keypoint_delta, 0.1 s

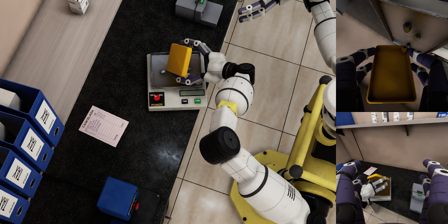R 333 1563 1146, -98 22 -4, -3 3 100, 202, tips 29 -117 235, 29 116 235, -29 116 235, -29 -116 235. L 96 1906 996, -83 37 41, -19 50 -84, 98, tips 29 62 234, 29 -62 234, -29 -79 234, -29 79 235. Camera 2077, 1 93 35, 100 -1 0

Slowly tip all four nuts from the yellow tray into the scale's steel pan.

R500500500501500501501500501 L509511500490480504498491497t500500500i500500500m500567488r500434488
